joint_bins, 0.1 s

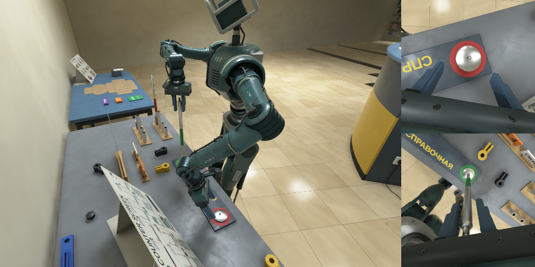R joints 101 -9 -89 92 102 -89 -151, 308 135 333, -2 -1 -100, 95 -32 -2, 28. L joints 70 86 -113 103 82 -75 10, 206 485 76, -44 7 -90, 17 99 0, 82. Torso joints 489. Base. Camera 308 999 721, -10 -85 -52, -99 11 0

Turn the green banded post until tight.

128 128 128 128 128 128 128 59 128 128 128 128 128 128 128 190 128 128 128 128
